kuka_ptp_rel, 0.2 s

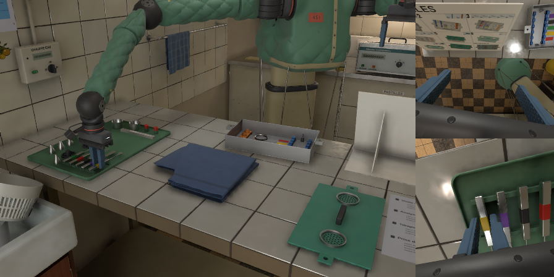R joints 82 83 -114 63 -75 60 17, 557 -996 23, 0 0 -100, -66 -75 0, 19. L joints 93 32 -82 114 -84 98 -151, 657 4 397, 0 0 -100, -81 -59 0, 110. Torso joints 854. Base. Camera 1707 -849 589, -90 18 -40, 20 98 0

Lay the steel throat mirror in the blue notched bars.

R: PTP_REL {A1 0.00, A2 0.01, A3 0.01, A4 0.02, A5 0.02, A6 0.05, A7 0.01}
R: GRIP(0.1)
